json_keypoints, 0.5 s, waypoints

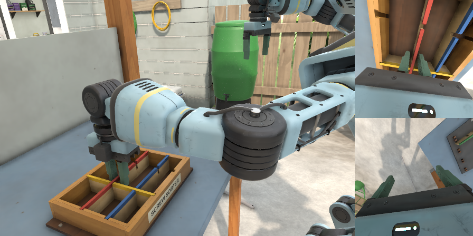R 504 15 1039, 0 0 -100, 0 100 0, 110. L 390 699 841, -1 0 -100, -90 -43 1, 22. Base. Camera -111 894 1207, 73 -56 -38, -62 -78 -6
{"right": {"points": [503.7, 15.3, 1158.8, 503.8, -49.6, 1038.8, 503.8, 80.4, 1038.8]}, "left": {"points": [391.2, 698.3, 961.1, 371.4, 689.6, 841.2, 409.3, 707.4, 841.0]}, "base": [0.0, 0.0, 0.000]}

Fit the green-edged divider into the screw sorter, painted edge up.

{"right": {"points": [503.7, 15.3, 1158.8, 503.8, -49.7, 1038.8, 503.8, 80.3, 1038.8]}, "left": {"points": [402.0, 637.0, 1023.4, 382.4, 628.4, 903.5, 420.3, 646.2, 903.4]}, "base": [-0.1, 0.0, 0.000]}
